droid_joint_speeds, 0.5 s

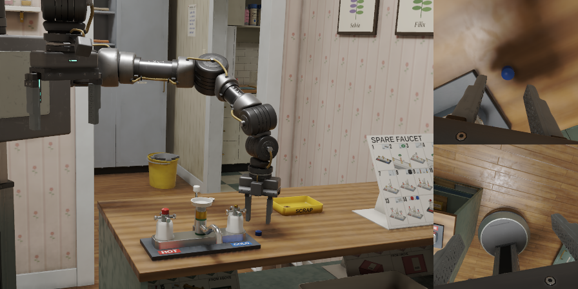R joints 129 6 -128 71 -75 47 147, 600 -156 397, 0 0 -100, 0 -100 0, 110. L joints 92 48 -124 70 -60 12 -133, 556 508 53, 1 0 -100, 92 39 1, 48. Torso joints 767. Base. Camera 1433 -717 550, -64 75 -19, 76 65 4

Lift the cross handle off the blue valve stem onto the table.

[0.00, 0.00, 0.00, -0.01, 0.00, 0.00, 0.00, 0.00, 0.30, 0.02, 0.11, 0.41, -0.31, -0.05, 0.22, 0.56, 0.000, 0.000, 0.000, 0.000]
